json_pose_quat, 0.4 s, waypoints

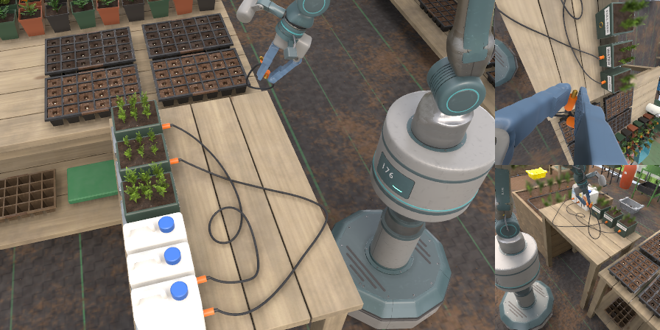R 488 -256 1170, 35 -21 -91, 64 -66 40, 13. Base. Camera 1043 576 1973, -34 -56 -76, -86 52 0
{"arm": {"position": [0.488, -0.256, 1.170], "rotation": [0.167, 0.902, 0.376, 0.127], "gripper": 0.013}, "base": [0.000, 0.000, 0.000]}

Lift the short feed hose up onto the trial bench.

{"arm": {"position": [0.487, -0.256, 1.170], "rotation": [0.168, 0.902, 0.376, 0.127], "gripper": 0.000}, "base": [0.072, -0.020, 0.000]}
